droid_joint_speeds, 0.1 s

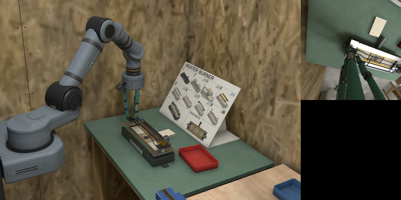R joints -25 0 35 96 -15 56 -54, 560 229 105, 0 1 -100, 89 -45 0, 34. Torso joints 796. Base. Camera -110 -1090 826, 46 79 -40, 87 -49 3

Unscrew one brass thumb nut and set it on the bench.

[-0.27, 0.37, 0.03, -0.04, -0.01, 0.02, 2.15, 0.73, 0.000, 0.000, 0.000, 0.00]
